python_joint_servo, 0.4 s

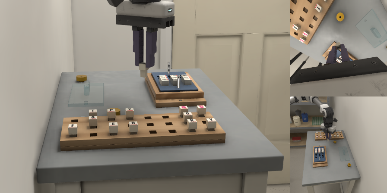R joints -24 104 91 111 78 84 61, 631 -249 963, 1 0 -100, 54 -84 1, 15. Torso joints 651. Base. Camera 1052 552 1168, -44 -84 -30, -88 47 0
arm.servo_j([-0.411, 1.812, 1.593, 1.939, 1.359, 1.461, 1.061])
arm.gripper.move(0.015)
torso.move(0.651)
base.move(0.000, 0.000, 0.000)

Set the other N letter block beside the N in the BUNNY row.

arm.servo_j([-0.255, 1.886, 1.601, 2.112, 1.314, 1.377, 0.240])
arm.gripper.move(0.000)
